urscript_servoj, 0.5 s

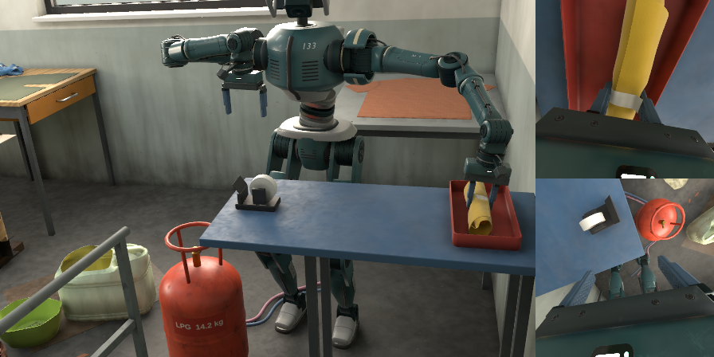R joints 101 20 -82 98 -78 100 -101, 416 -31 267, 0 0 -100, 0 -100 0, 110. L joints 92 76 -118 51 114 -72 -18, 393 652 50, 3 -11 -99, 20 -97 11, 42. Torso joints 423. Base. Camera 1859 790 769, -81 -43 -40, -44 90 -7
servoj([1.7687, 0.3521, -1.4361, 1.7055, -1.3570, 1.7437, -1.7570]) # right
rq_move(0) # right
servoj([1.6068, 1.3213, -2.0595, 0.8913, 1.9908, -1.2585, -0.3181]) # left
rq_move(157) # left
set_torso([0.423])
set_base([0.000, 0.000, 0.0000])

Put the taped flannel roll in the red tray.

servoj([1.7685, 0.3516, -1.4364, 1.7045, -1.3571, 1.7438, -1.7575]) # right
servoj([1.5168, 1.2881, -2.0521, 0.8456, 2.0496, -1.2006, -0.3525]) # left
rq_move(178) # left
set_base([0.000, 0.000, -0.0003])
